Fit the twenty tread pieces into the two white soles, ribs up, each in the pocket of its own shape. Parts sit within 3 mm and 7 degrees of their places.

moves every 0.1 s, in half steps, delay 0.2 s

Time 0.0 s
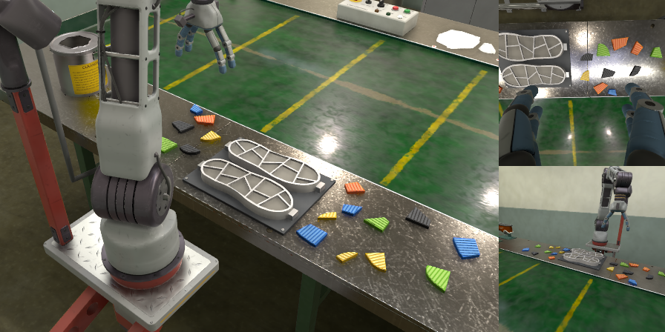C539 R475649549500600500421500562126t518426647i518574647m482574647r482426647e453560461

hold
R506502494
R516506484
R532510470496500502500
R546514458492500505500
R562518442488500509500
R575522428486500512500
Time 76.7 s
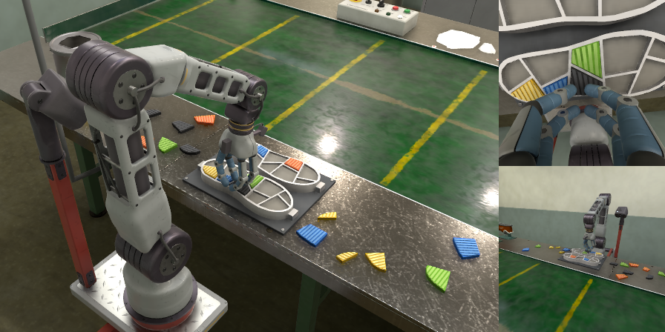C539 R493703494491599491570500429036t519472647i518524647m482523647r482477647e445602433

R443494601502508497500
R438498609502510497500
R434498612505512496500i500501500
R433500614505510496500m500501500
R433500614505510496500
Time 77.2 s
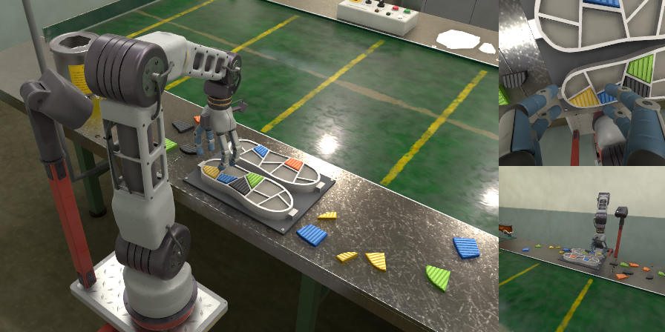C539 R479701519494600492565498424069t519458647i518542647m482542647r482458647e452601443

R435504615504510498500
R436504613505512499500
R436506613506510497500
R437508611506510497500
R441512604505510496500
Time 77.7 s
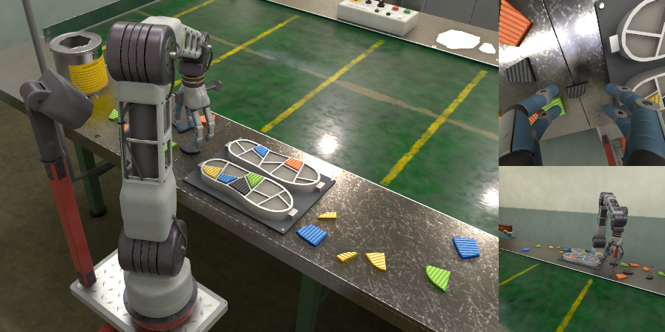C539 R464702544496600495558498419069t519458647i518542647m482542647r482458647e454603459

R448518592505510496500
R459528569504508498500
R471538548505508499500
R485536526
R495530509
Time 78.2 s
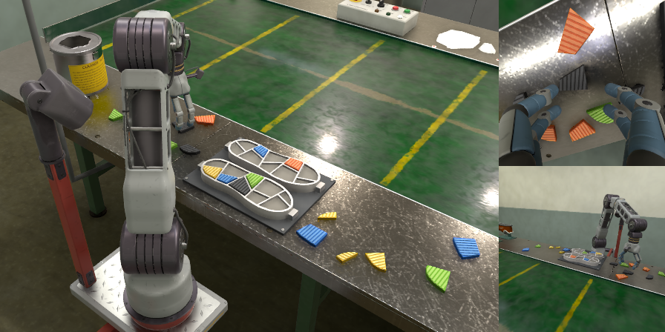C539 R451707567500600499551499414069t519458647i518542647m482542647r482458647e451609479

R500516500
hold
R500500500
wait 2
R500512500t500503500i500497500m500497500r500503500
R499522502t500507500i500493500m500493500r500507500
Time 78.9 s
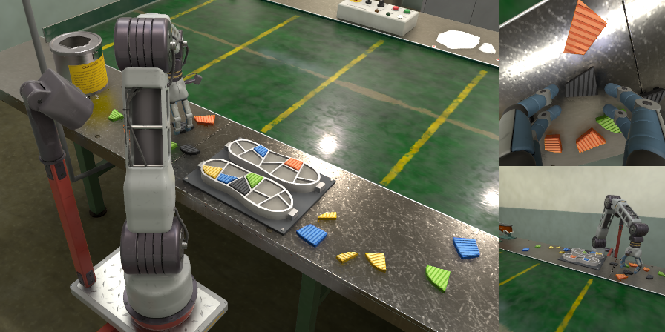C539 R450712569500600500550500413069t519458647i518542647m482542647r482458647e450610483

R499524502t500510500i500490500m500490500r500510500
R499516502t500503500i500497500m500498500r500502500
R500508500t500505499i500493499m500493499r500507499
Rt500506499i500491499m500491499r500509499
Ri500491499m500491499r500509499
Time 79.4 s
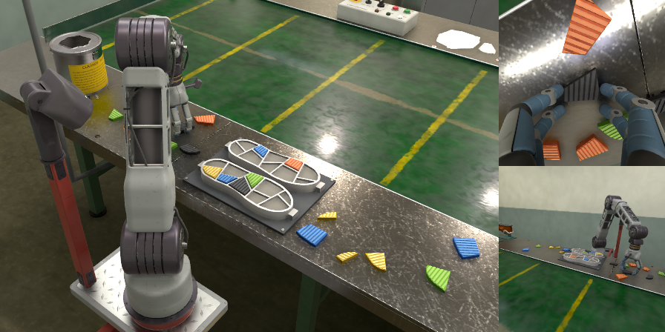C539 R450715570500600500550500413053t519466647i518535647m482535647r482465647e450611485

Rt500506499i500491499m500493499
Rt500506499i500490499m500495499r500505499
R500496500
R500486500500496500500m500499500r500502500
R504470498500482500500i500491499
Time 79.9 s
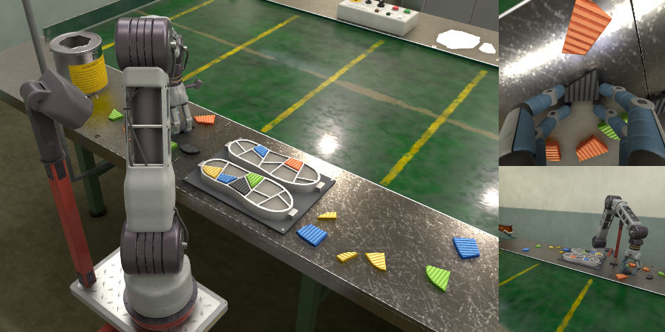C539 R450716570500600500550500413049t519468646i518533646m482525645r482475645e450611485

R510454494500462500500
R527450486500438500500
R548454475499414502500r500499500
R570464460499398502500
R584474452500392500500
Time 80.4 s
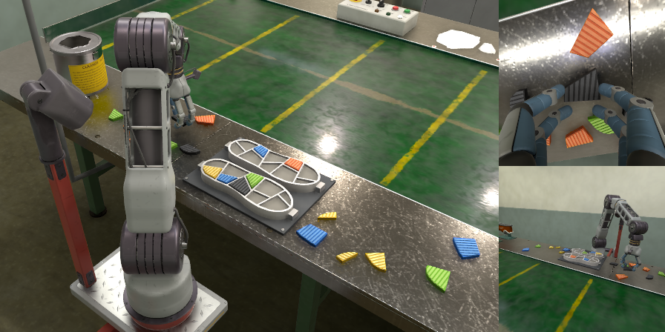C539 R452708568500600500570500428049t519468646i518533647m482524645r482476645e451609481

R591484449500390500500
R591490449500392500500
R591492449500392500500
R588494450500394500500
R588496450498394499500
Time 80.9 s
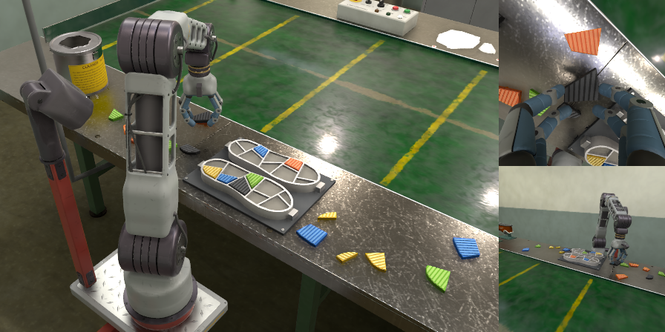C539 R472702557499600500599501512049t519468646i518533647m482524645r482476645e457606470

R588498450499394497500
R589498448501392498500
R588500450500392500500
R590502451498394499500
R587502451498394499500
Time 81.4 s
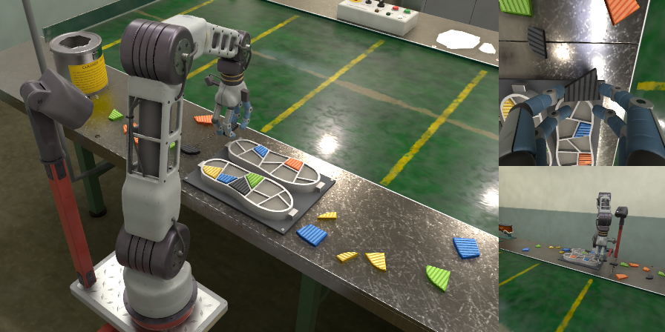C539 R495700544500600501550500586049t519468646i518533647m482524645r482476645e461604462

R581504453500394500500
R574506458500392500500
R565508464501392498500
R552510471499406497500
R541512478498426499500
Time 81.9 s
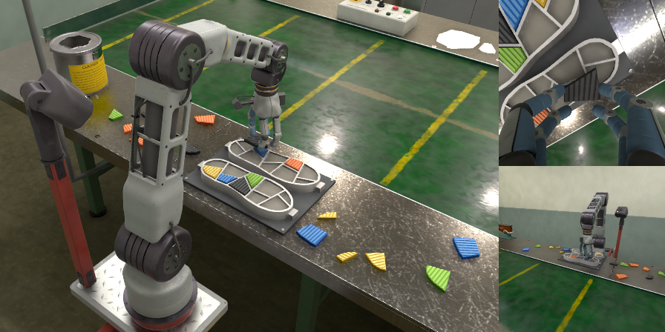C539 R518701531499600500453499588049t519468646i518533647m482524645r482476645e466604460

R524516486498452499500
R511516493500472500500
R501512498
R500506500500496500500
hold
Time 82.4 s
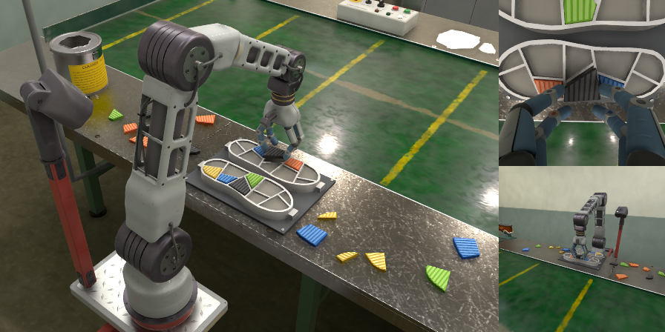C539 R525705527500600500417500556049t519468646i518533647m482524645r482476645e469605461

hold
hold
R500502500t500503500i500496499
R500504500t500499500i500499500
Ri500501500m500501500r500499500
hold
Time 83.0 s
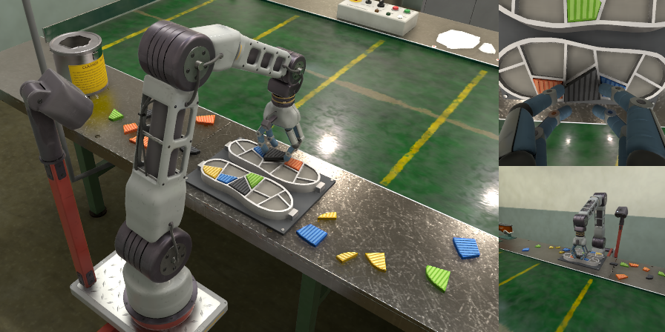C539 R525706527500600500416500555050t519467647i518533647m482524645r482476645e469605461

Rt500500499i500502500m500502500r500498500
R500500500t500499500i500502500m500502500r500498500
R500490500t500495500i500506500m500506500r500494500
R500480500t500494500i500508500m500511501r500489501
R498482499t500496500i500505500m500510501
Rt500500501i500501500m500507501
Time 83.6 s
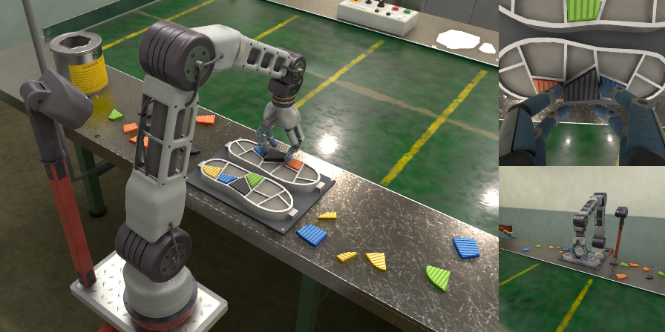C539 R525705527500600500416500555055t519464646i518535647m482527645r482473646e469605461

Rt500502500i500498500r500497500
hold
Rm500501500
R499498502501500498500t500503500i500497500m500496500r500504500
R497498505504500498500t500506500i500494500m500493500r500507500
R494498506506500497500t500509500i500491500m500490500r500510500
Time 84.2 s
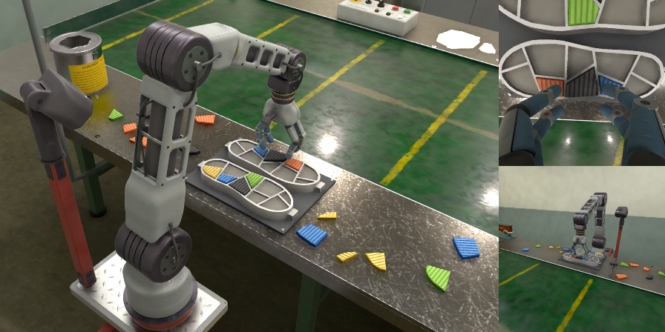C539 R525703526500600500416500555060t519462646i518539647m482537646r482463646e468605460

R496500502508500495500t500511500i500489500m500489500r500511500
R498500499508500495500t500511500i500488500m500488500r500512500
R500500500506500497500t500511500i500488500m500488500r500512500
R500500500506500497500t500511500i500488500m500488500r500512500
R498500499506500494500t500510500i500489500m500495500r500510500
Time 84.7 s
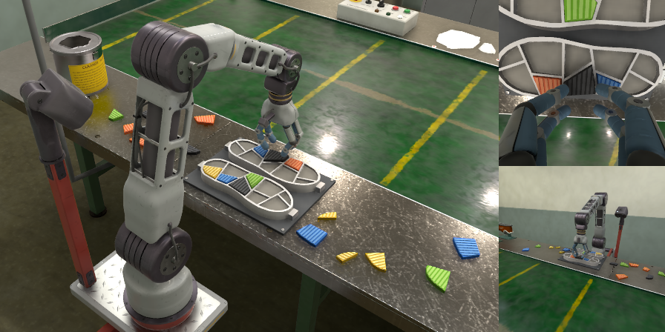C539 R524703527503600505416500555035t519475646i518527647m482524647r482476646e466604458

R499500497506500494500t500505500i500495500m500495500r500505500
R500500500508500495500t500503500i500495500m500496500r500503500
Rt500506498i500491497m500490497r500509497
R500500500t500501500i500498500m500499500r500501500
Rm500500501
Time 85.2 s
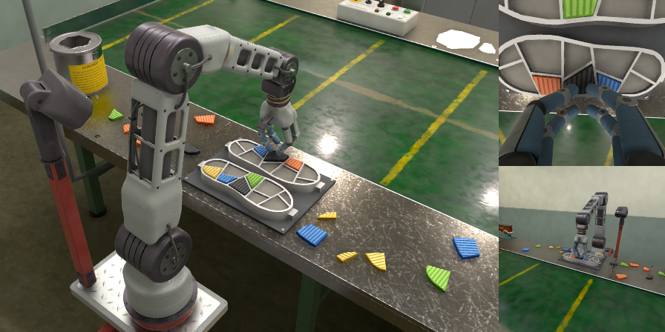C539 R524703527507599510416500555010t519488647i518514647m482513647r482488647e464603455

R500502500i500502501
R500508500m500501500
R498516499
R498524499
R500530500
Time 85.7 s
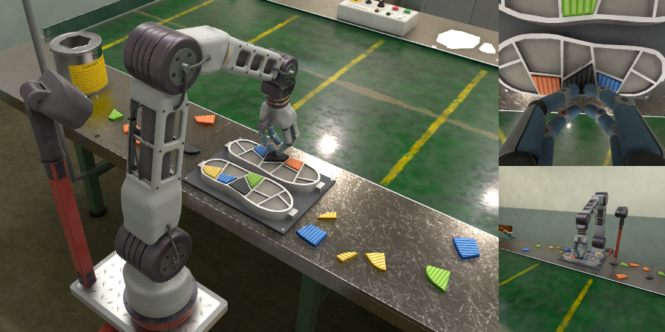C539 R524703527507599511416500555006t519489646i518511646m482511647r482489646e464603455

R501530498
hold
R498528499t500501500i500497499m500496498r500505498
Rt500505498i500490496m500489495r500512495
Rt500511496i500482493m500482492r500518491
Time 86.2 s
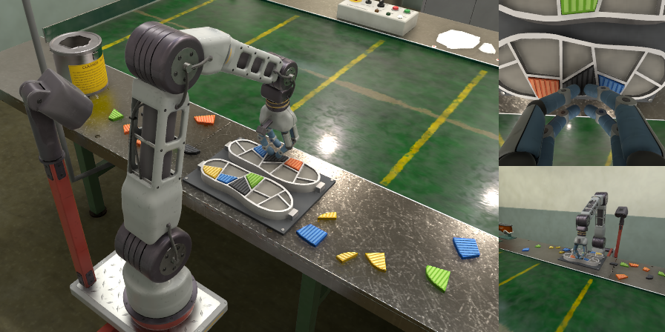C539 R524705527507599511416500555005t518490645i518511645m482511646r482489646e464603456

R498520499t500511496i500482492m500482491r500518491
R501500494t500501500i500496498m500494496r500506496
R512480484t500482503i500518503m500517502r500484502
R533474459503500499500t500471504i500533504m500532503r500468503
R553478438500498500500t500472502i500532503m500531503r500468503
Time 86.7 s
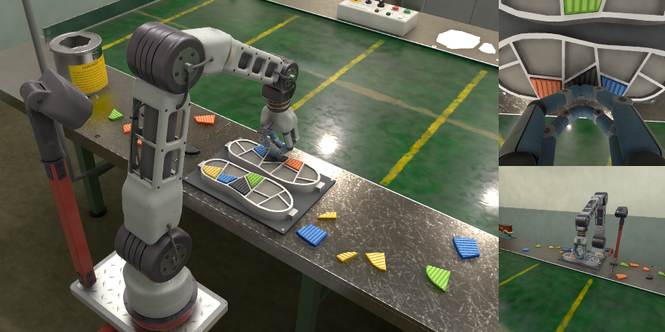C539 R525706527507599510416501555000t518493643i518504643m482506644r482495644e465603456

R572488417499496502500
R584492405496496502500
R589496397495494501500
R589498397
R589498397496494500500
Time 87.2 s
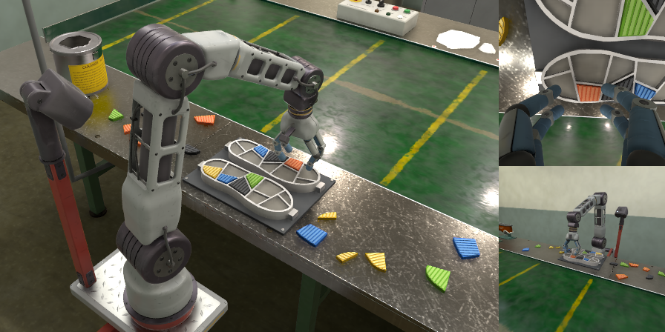C539 R541701508506599510415500553061t518461646i518538646m482538647r482462647e467603451

R592498396495494501500
R592502396495494501500
R592502396495496501500
R589502397495496501500
R591504398495496501500
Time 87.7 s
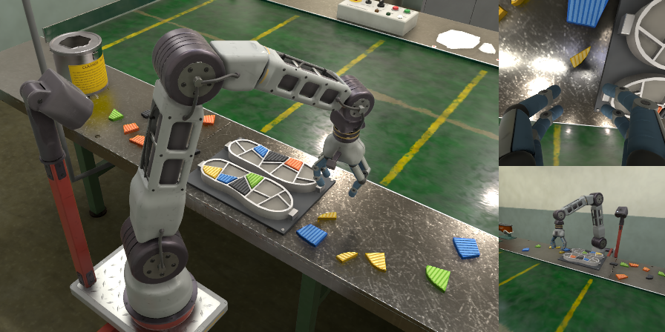C539 R564701481504600507412500548062t518461646i518539646m482539647r482461647e479605449

R589504397496494500500
R591506398496494500500
R590506395495496501500
R591510398495496501500
R585512404496494502500
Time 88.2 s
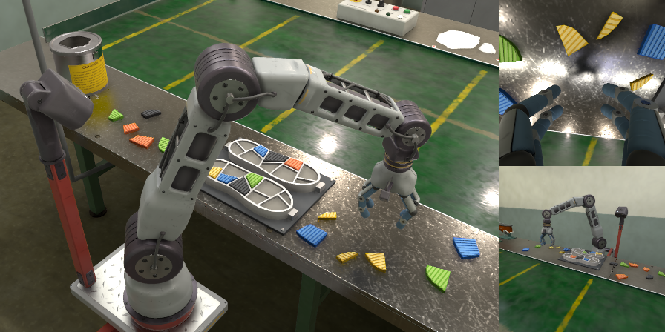C539 R584702457502600504410500544062t518461646i518539646m482539647r482461647e493610445

R574518414496494502500
R560528431
R544534449496498500500
R525536473
R509530489498498499500
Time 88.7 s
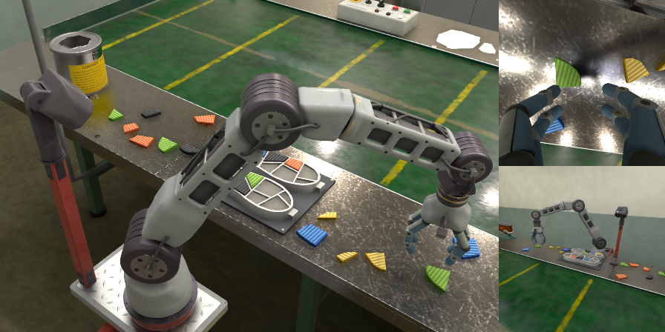C539 R604706434500600501409499541062t518461646i518539646m482539647r482461647e512621437

R501518498
hold
hold
hold
hold
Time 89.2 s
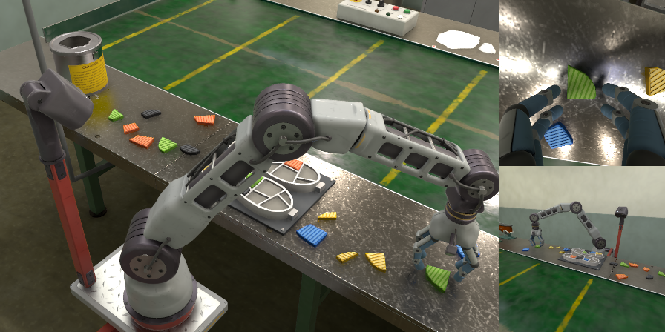C539 R607712431500600500408500540062t518461646i518539646m482539647r482461647e517624436

R500512500t500503500i500497500m500496500r500504500
R502522501500498500500t500507500i500493500m500493500r500507500
R502526501t500510500i500490500m500490500r500510500
R500518500t500504500i500497500m500499500r500503500
Rt500504500i500493499m500493499r500507499
Rt500505499i500491498m500491498r500510498
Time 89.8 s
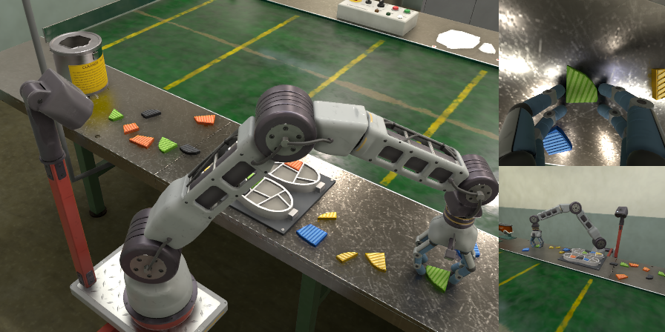C539 R607715431500600500408500539047t518469646i518532647m482531647r482468647e517625436

hold
Rt500506499i500492499m500494499r500506499
Ri500492499m500496500r500504500
R500496500r500502500
R500482500500504500500m500499500
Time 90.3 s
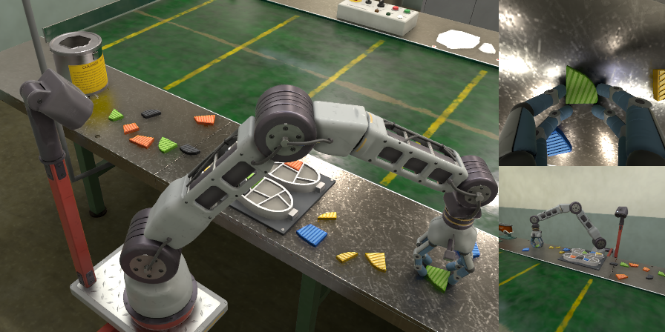C539 R607716431500600500408500539043t518470646i518529646m482522645r482478645e517625436

R493462508500516500500
R484446519500536500500
R465444540500560500500i500493499
R444454562500582500500m500501500r500499500
R426468582500596500500
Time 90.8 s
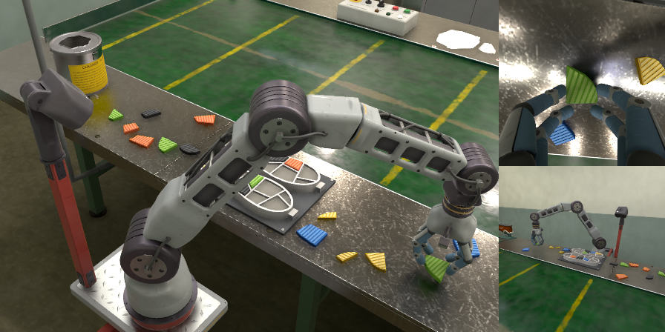C539 R604706434500600500420500559043t518471646i518529646m482521645r482479645e513621438

R418480591500604500500
R415488594500606500500
R415492594502606501500
R416494592502606501500
R416494592501606503500
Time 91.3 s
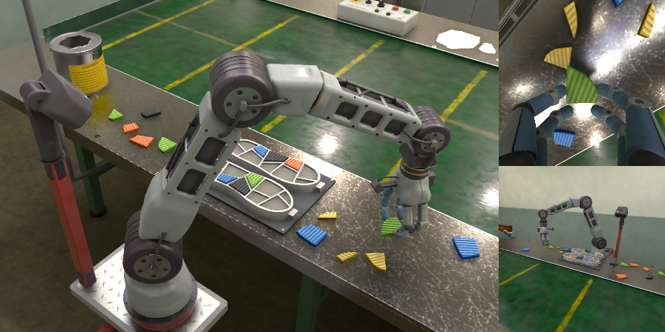C539 R584701457501600500494500600043t518471646i518530646m482522645r482478645e494611445

R416496595499606502500
R416498595500606500500
R417500593500604500500
R418502588502602501500
R422504584502602501500
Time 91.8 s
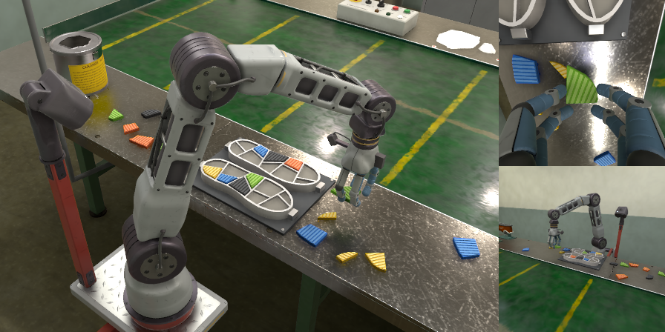C539 R563700480500600499576500565043t518471646i518530646m482522645r482478645e479606450

R428504578502604501500
R438508570500598500500
R448510557500582500500
R461514542502562501500
R479518524502538501500
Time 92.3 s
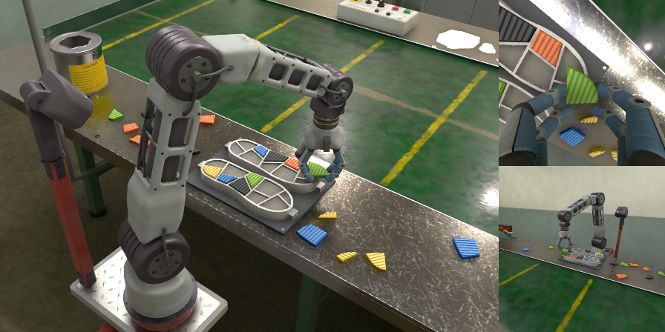C539 R547702498500600499600500493043t518471646i518530646m482522645r482478645e472604452

R491518511500520500500
hold
hold
hold
hold
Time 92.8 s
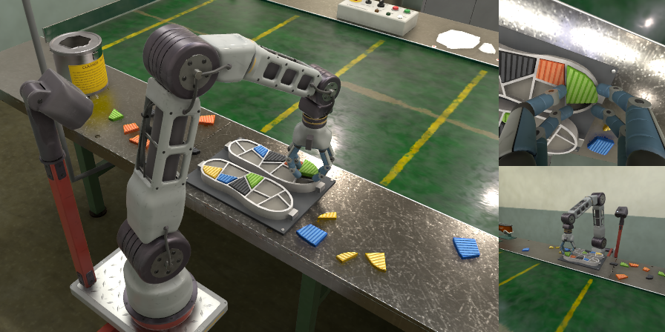C539 R542705503500600499595500469043t518471646i518530646m482522645r482478645e472604454

hold
R500504500t500503499i500496499
R500506500t500501500i500499500
R498504499500498500500t500499500i500501500r500499500
Rm500501500
Rt500498500i500501500m500502500r500498500
Ri500501500m500503500r500498500
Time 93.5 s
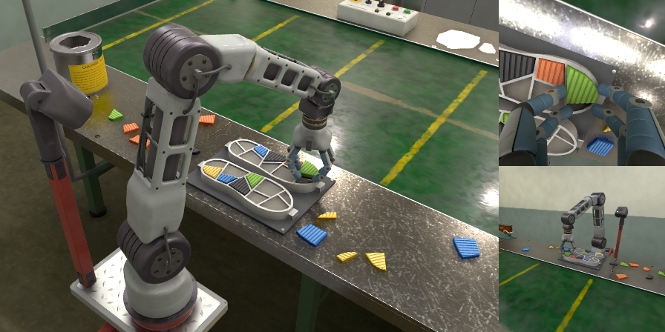C539 R542706502500600500595500470045t518470646i518531647m482522645r482477645e472604454

R500490500t500494500i500504500m500505500r500495500
R500480500t500493500i500505500m500509501r500491501
R500482500t500496500i500503500m500509501r500491501
Rt501500500i500501500m500507501
Rt500502500i500499500
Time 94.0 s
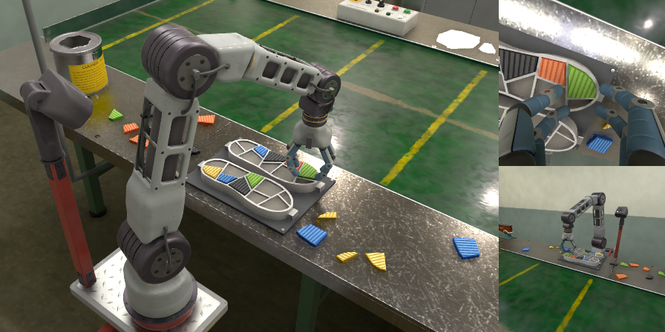C539 R542703502500600500595500470056t518463646i518535647m482531646r482469646e471604453

Rr500498500
hold
Rt500503500i500497500m500497500r500503500
R500498500495500501500t500506500i500494500m500493500r500507500
R498496499492500502500t500509500i500491500m500490500r500510500
R499498502491500504500t500510500i500489500m500489500r500511500
R499500502491500504500t500511500i500488500m500488500r500511500
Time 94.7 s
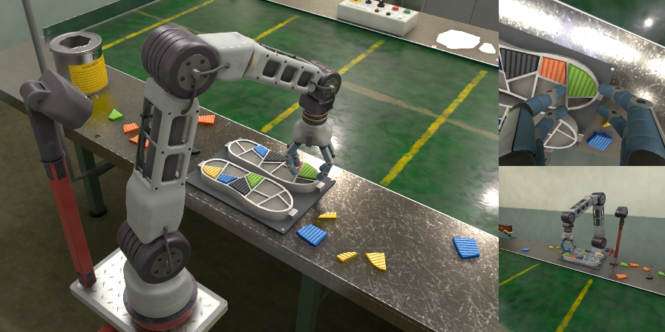C539 R542703502499600497595500470046t518469646i518531647m482530646r482470646e471604454

R501502503491500504500t500511500i500488500m500489500r500511500
R500500500490500501500t500511500i500488500m500490500r500511500
R502500501490500501500t500504499i500493498m500494498r500506498
R500500500492500502500t500514494i500478490m500478490r500521491
R500500500496500502500t500501500i500498500m500499500r500501500
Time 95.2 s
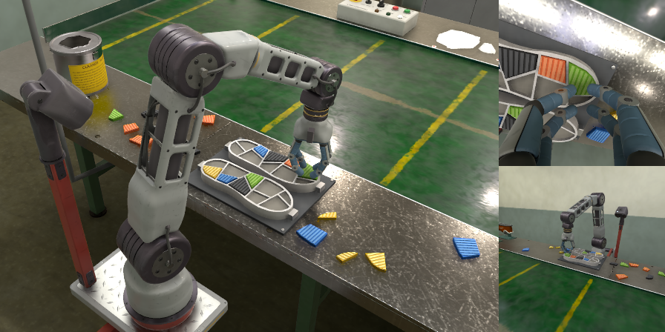C539 R542703502497599489595500470012t518486646i518514647m482514646r482486646e474605457

R500502500t500504499i500494498m500494498r500506498
Rt500507498i500490496m500489496r500511496
R500508500t500498502i500505503m500504503r500497503
R500516500t500499501i500501501m500501501r500499501
R500524500t500497502i500506503m500505502r500496502
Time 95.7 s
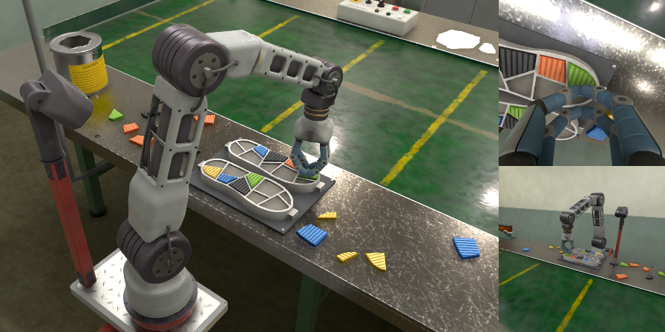C539 R542703502496599487595500470000t518492645i518505644m482506644r482493645e475606458

R500530500m500503501
R500528500
R500528500i500504502
Rt501496502i500505502
Rt501496503i500505503
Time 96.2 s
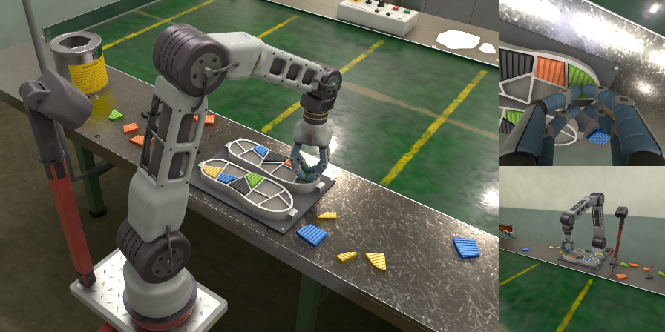C539 R542706503496599488595500470000t518492645i518508645m482510646r482490646e475606458

Rt501495503i500506503
R503522499t501494503m500499500r500501500
R508504495t501488503i500511503m500507501r500493501
R519484488t501477503i500523503m500520501r500480501
R540478472497498501500t500471502i500530502m500528500r500472500
R562480458t500479499i500523499m500523499r500477499
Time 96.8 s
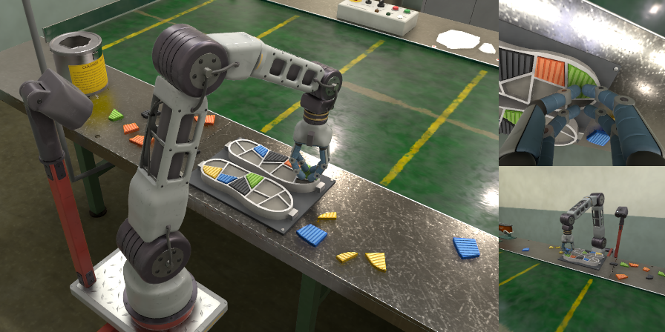C539 R542705502496599489595500470004t518490645i518509645m482511647r482489647e475606458

R582490444503496499500t500490499i500513499
R597494434503494499500
R606496428504492498500m500502500
R608498427504492498500
R608498427505494499500
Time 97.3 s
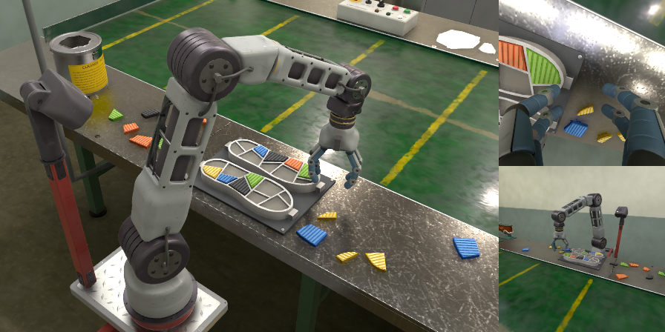C539 R559702491496599489596501473063t519460647i518539647m482540646r482460647e483607457

R607500429504494500500
R607502426504494498500
R607502426504492498500
R608504427504492498500
R607506429504492498500
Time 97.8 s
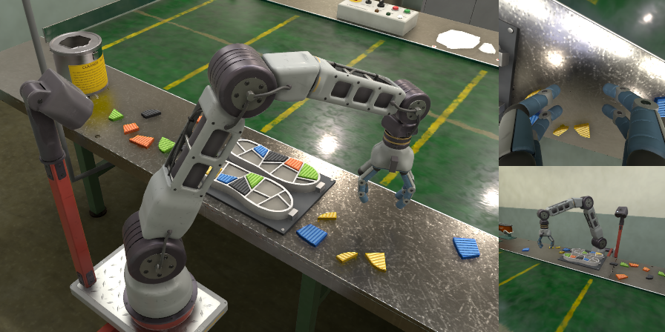C539 R589701471497600494598501479064t519460647i518540647m482540647r482460646e504616452

R607508429504494498500
R606510428504494498500
R598514432504494498500
R587518440504492498500
R566528455504494498500
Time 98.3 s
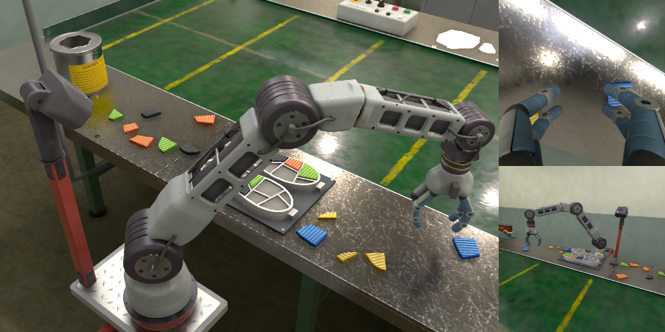C539 R613703454498600497599501485064t519460647i518540647m482540647r482460646e521628447

R547536467504496498500
R526536483
R510530494501498498500
R500516500
hold
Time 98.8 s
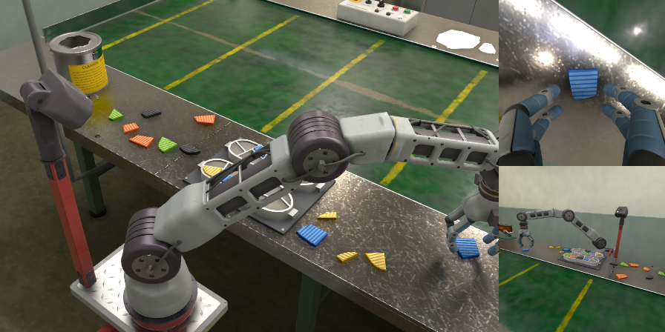C539 R629711443500600500599500490064t519460647i518540647m482540647r482460646e535642442

hold
hold
hold
R502512501t500504500i500496500m500496500r500504500
R503524499t500507500i500493500m500493500r500507500
R503526499t500510500i500490500m500490500r500510500
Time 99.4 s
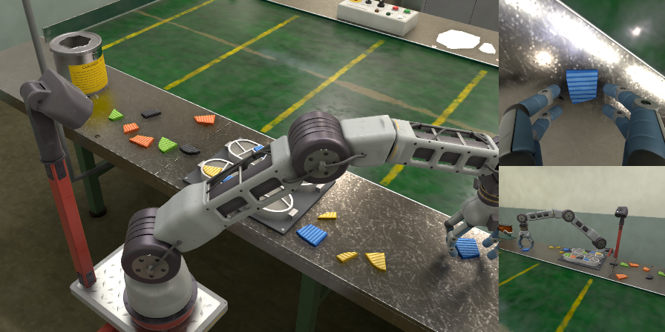C539 R629712443500600500600500490063t519460647i518540647m482540647r482460646e535642441

R500514500t500505500i500495500m500490500r500510500
R500508500t500505500i500495500m500495500r500505500
Rt500504500i500495500m500495500r500504500
Rt500501500i500499500m500499500r500501500
Rt500504499i500493499m500494499r500507499
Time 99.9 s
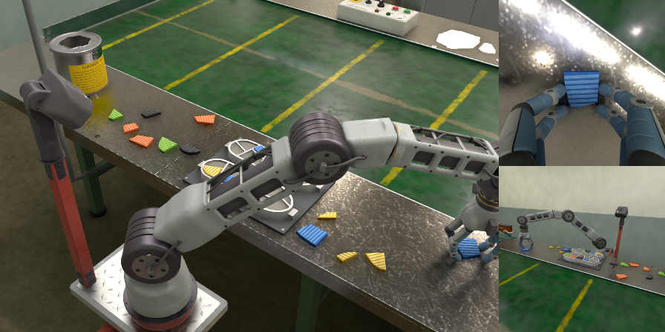C539 R629715443501600500599499490047t519470647i518532647m482530647r482470646e535642441

Rt500505498i500491498m500493498r500508498
R498506499t500506499
R497502501i500491499m500496499r500504499
R497492501r500502500
R499480502
R491462507499496502500
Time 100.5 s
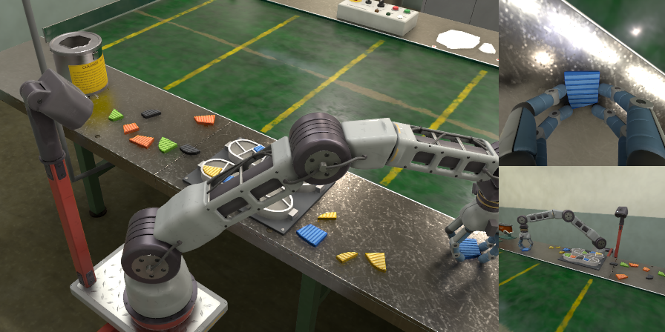C539 R629715443501600501599500490045t519471647i518532646m482522645r482477645e535642441

R475448515500490500500
R448446532500482500500
R420458548500476500500
R402472560499472502500
R392480564500470500500
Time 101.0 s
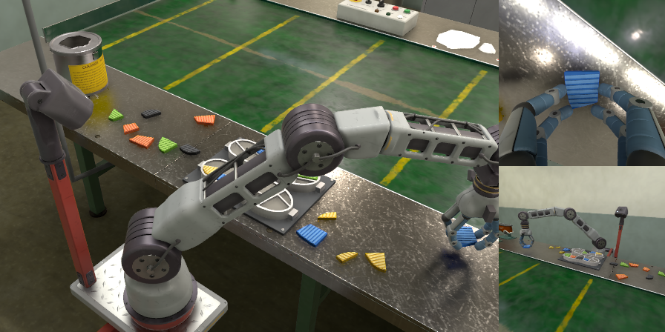C539 R624706446500600500600500496044t519471647i518532647m482522645r482478645e530636443

R390488568500470500500
R388490568500470500500
R390494568501470503500
R390494568501470503500
R390496568502470501500
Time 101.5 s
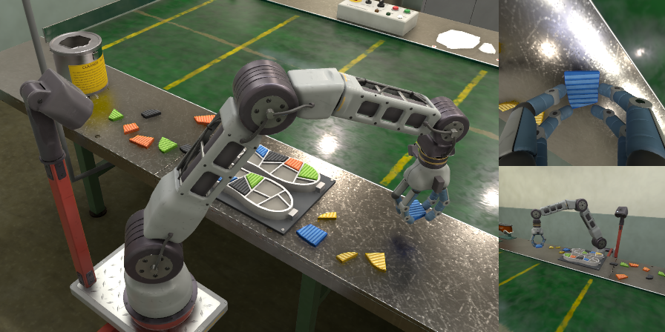C539 R597701463501600500598499522044t519471647i518532647m482522645r482478645e506617449

R388496568500470500500
R390498568500470500500
R390500568501470503500
R390500568501470503500
R390502568501470503500
